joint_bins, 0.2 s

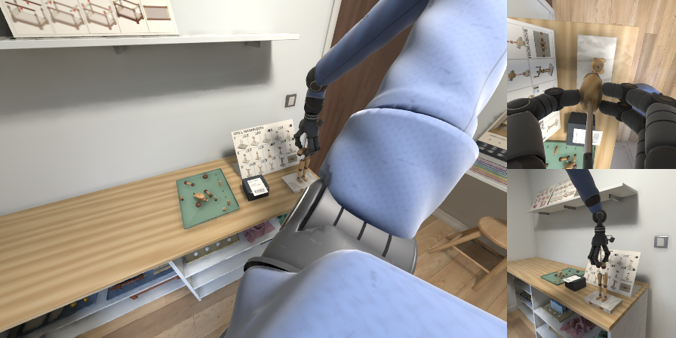R joints 13 135 -59 116 -37 23 -50, 293 -838 224, 0 -1 -100, -85 52 -1, 27, tips 0 -27 159, 15 23 160, -15 22 161. Torso joints 719. Base. Head -56 40. Camera 99 -80 725, 43 -63 -65, -83 -56 0

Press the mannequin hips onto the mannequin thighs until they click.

129 128 125 128 129 128 127 20 128 128 128 128 128 128 128 128 128 128 128 128 128 128 128
